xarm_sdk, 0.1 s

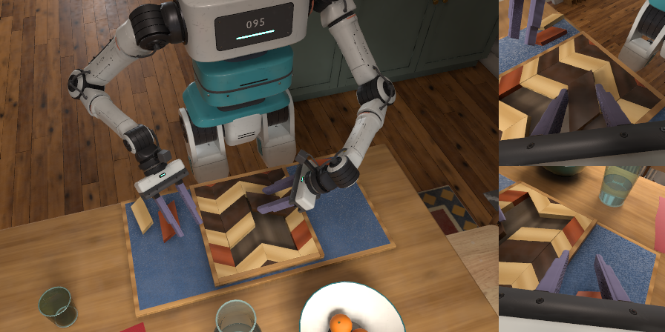R 402 -280 81, 68 25 -69, 35 -94 1, 49. L 387 -58 71, -42 -60 -69, -83 55 3, 53. Base. Camera 1094 -352 1105, -62 22 -76, 34 94 -1
right.set_servo_cartesian([402.2, -280.3, 81.2, 178.8, -46.6, 21.4])
right.set_gripper_position(325)
left.set_servo_cartesian([386.5, -58.4, 71.1, 177.6, -46.7, -121.9])
left.set_gripper_position(355)
base.move(0.0, 0.0, 0.0)

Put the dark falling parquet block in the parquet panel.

right.set_servo_cartesian([354.4, -305.1, 80.0, 178.4, -47.6, 17.6])
left.set_servo_cartesian([386.5, -58.4, 71.1, 177.8, -46.7, -121.8])
left.set_gripper_position(290)
base.move(0.1, 0.0, 0.0)
